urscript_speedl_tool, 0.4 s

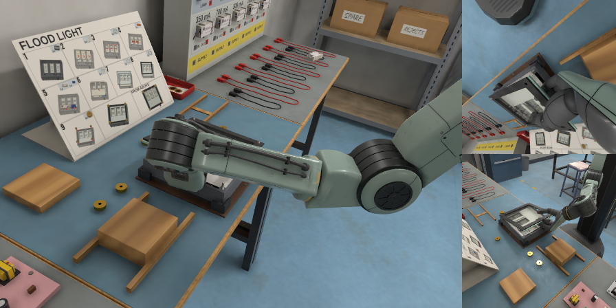R -3 462 674, 15 10 98, -8 99 -9, 29, tips 20 40 147, 31 89 149, 8 86 149, -13 50 73. Base. Camera 576, 7 57 82, 99 -13 0

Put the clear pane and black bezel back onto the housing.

speedl(in_tool([0.004, 0.010, -0.036, -0.16, 0.28, -0.05]), a=5)
rq_move(170)
set_thumb([0.001, -0.006, 0.000])
set_index([0.001, -0.012, 0.000])
set_middle([0.000, 0.005, 0.002])
set_ring([0.000, -0.004, 0.014])
set_base([0.000, 0.000, 0.000])
